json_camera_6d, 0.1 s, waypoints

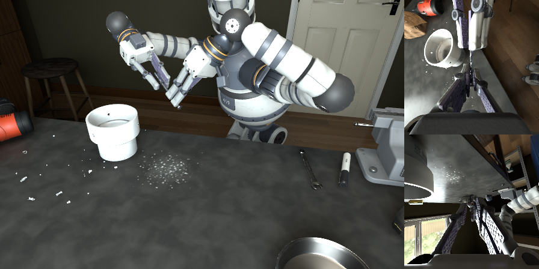R -115 -145 773, 57 78 -28, 80 -43 43, 20. L -67 -100 747, -61 62 49, 56 -10 82, 5. Camera 460, 0 -84 -54
{"right": {"position": [-0.115, -0.145, 0.773], "rotation": [-0.211, 0.466, 0.859, 0.798, -0.426, 0.427], "gripper": 0.020}, "left": {"position": [-0.067, -0.100, 0.747], "rotation": [-0.560, -0.778, 0.286, 0.560, -0.101, 0.822], "gripper": 0.005}}

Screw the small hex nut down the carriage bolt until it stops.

{"right": {"position": [-0.114, -0.147, 0.773], "rotation": [-0.461, 0.581, 0.670, 0.688, -0.243, 0.684], "gripper": 0.020}, "left": {"position": [-0.067, -0.101, 0.747], "rotation": [-0.566, -0.774, 0.285, 0.556, -0.103, 0.825], "gripper": 0.000}}
